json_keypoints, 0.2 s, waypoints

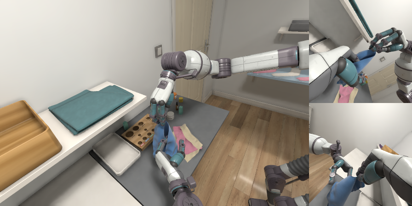R 760 182 362, 7 25 -97, 27 93 25, 0, tips 19 51 153, 30 61 155, 6 60 154. L 701 193 261, -20 -98 -3, -98 20 0, 25, tips 21 -36 153, 30 -81 154, 6 -81 154. Base. Camera 632 605 755, 27 -78 -57, -96 -27 -9
{"right": {"points": [752.3, 152.5, 478.2, 757.5, 172.7, 359.6, 762.8, 191.3, 364.7], "thumb": [19.3, 50.7, 153.1], "index": [30.3, 61.5, 154.5], "middle": [5.8, 60.0, 154.1]}, "left": {"points": [725.1, 310.5, 265.1, 679.3, 197.4, 261.2, 723.3, 188.5, 261.1], "thumb": [21.2, -35.5, 152.8], "index": [29.7, -80.8, 154.4], "middle": [6.0, -80.7, 154.1]}, "base": [0.0, 0.0, 0.000]}

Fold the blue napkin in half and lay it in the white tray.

{"right": {"points": [752.1, 153.0, 478.1, 757.6, 173.1, 359.5, 763.0, 191.7, 364.6], "thumb": [22.8, 68.3, 146.5], "index": [29.0, 49.1, 149.4], "middle": [5.9, 55.3, 150.9]}, "left": {"points": [726.1, 311.7, 255.0, 680.0, 199.0, 251.0, 721.3, 190.0, 251.0], "thumb": [21.2, -36.3, 152.9], "index": [29.7, -79.9, 154.4], "middle": [6.0, -79.7, 154.1]}, "base": [0.6, 0.0, 0.000]}
